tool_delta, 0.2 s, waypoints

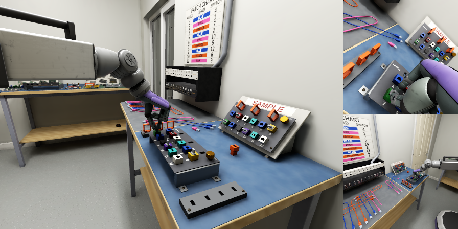R -48 205 527, -3 100 -2, 92 3 40, 0, tips 22 41 122, 21 56 121, 5 29 74, -8 27 70, -18 29 63. Base. Camera 285, 0 29 96, 100 -2 0

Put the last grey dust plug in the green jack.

R501501506t501506498i499496499m500500501r500500499l501500501
